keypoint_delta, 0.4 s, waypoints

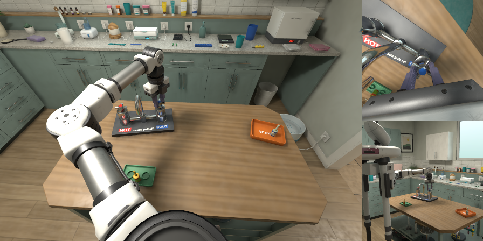R -103 482 585, 1 100 1, 62 -1 79, 33. Base. Head -4 46. Camera 1459, 0 72 70, 100 0 0

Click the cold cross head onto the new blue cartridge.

R500522500505500507495500493 B500500500
